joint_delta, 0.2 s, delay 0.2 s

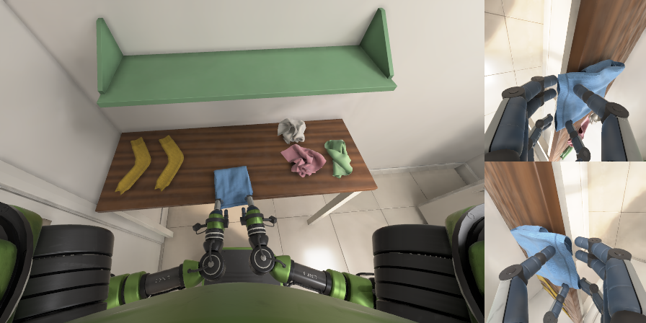R joints -73 -33 124 -85 -66 -84, 336 -18 808, 69 18 -70, -71 3 -70, 29, tips 0 -23 145, 12 22 146, -12 22 146. L joints -76 -38 126 -85 -78 -81, 323 82 808, 71 -7 -70, 70 14 70, 24, tips 0 21 145, 12 -20 147, -12 -21 146. Torso joints 540. Base. Camera 99 0 1531, 52 0 -85, 0 -100 0

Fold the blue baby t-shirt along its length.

R515502511507513484489t500506500i500494500m500494500 L503498514502502488486t500492500i500508500m500508500
